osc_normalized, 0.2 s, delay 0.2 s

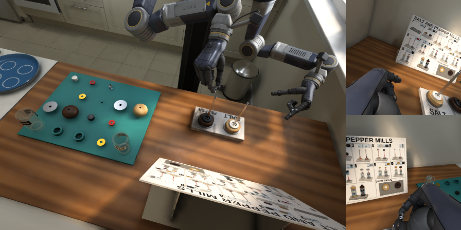R 503 112 1061, 27 38 -89, 81 -58 0, 2, tips 15 34 125, 16 59 126, 6 44 70, -10 40 62, -22 40 56. L 403 391 951, 30 -81 -50, -94 -34 0, 72, tips 15 12 123, 15 -106 124, 6 -44 74, -10 -40 66, -22 -39 59. Base. Camera 928 48 1463, -57 -8 -82, -24 97 7

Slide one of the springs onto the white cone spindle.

[-0.002, 0.134, -0.002, 0.000, 0.000, 0.000, 1.00, 0.000, 0.000, 0.000, 0.000, 0.000, 0.000, 0.000, 0.000, 0.000, 0.000, 0.000, 0.000, 0.000, 0.000, 0.000, 0.000, 0.000, 0.000, 0.000, 0.000, 0.000, -0.50, 0.000, 0.000, 0.000, 0.000, 0.000, 0.000, 0.000, 0.000, 0.000, 0.000, 0.000, 0.000, 0.000, 0.000, 0.000, 0.000, 0.000, 0.000]
